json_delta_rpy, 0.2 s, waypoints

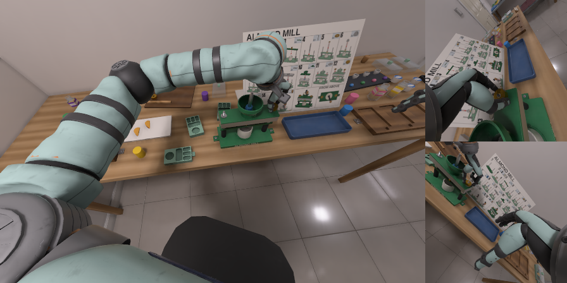R 443 -294 241, 0 0 -100, 92 39 0, 81, tips 13 -10 103, 20 88 104, 5 89 105. L 553 -45 141, 1 0 -100, -81 58 0, 12, tips 20 -22 104, 12 -55 105, 5 -38 52. Base. Head 17 46. Camera 172 22 470, 51 21 -84, 29 -96 -6

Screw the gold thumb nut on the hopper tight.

{"right": {"position": {"x": -0.2, "y": 0.0, "z": 0.1}, "thumb": {"thumb_x": 0.1, "thumb_y": 0.4, "thumb_z": 0.3}, "index": {"index_x": -0.1, "index_y": 0.1, "index_z": 0.0}, "middle": {"middle_x": 0.1, "middle_y": 0.0, "middle_z": -0.1}}, "left": {"position": {"x": -0.6, "y": 0.1, "z": 0.3}, "rotation": {"roll": 0.0, "pitch": 0.1, "yaw": -0.4}, "thumb": {"thumb_x": 0.0, "thumb_y": 1.5, "thumb_z": 0.0}, "index": {"index_x": 0.0, "index_y": -1.1, "index_z": 0.1}, "middle": {"middle_x": 0.0, "middle_y": 0.7, "middle_z": 0.5}}, "base": {"forward": 0.1, "left": 0.0, "turn_left": 0.0}}
